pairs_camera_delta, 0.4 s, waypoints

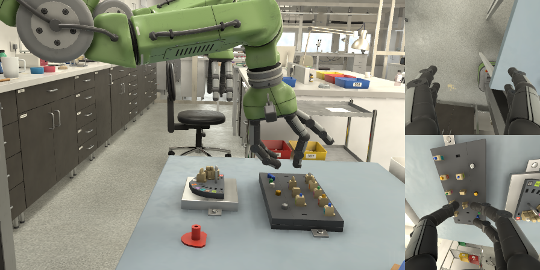R 142 43 729, 21 90 39, -97 16 17, 20, tips 18 -32 150, 18 4 144, -18 8 146, -18 -99 132. L 47 -120 1099, -2 97 24, 9 24 -97, 126, tips 18 74 147, 18 -74 147, -18 -74 147, -18 74 147. Base. Camera 298, 2 -97 -24

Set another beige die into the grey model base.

R: position x=+21 y=+43 z=+3 rotation rx=+0.0 ry=-3.5 rz=+0.2 grip=+1 thumb thumb_x=+0 thumb_y=+0 thumb_z=+0 index index_x=+0 index_y=+0 index_z=-1 middle middle_x=+0 middle_y=+0 middle_z=+0 | L: position x=+0 y=+0 z=+0 | base forward=+0 left=+0 turn_left=+0.0
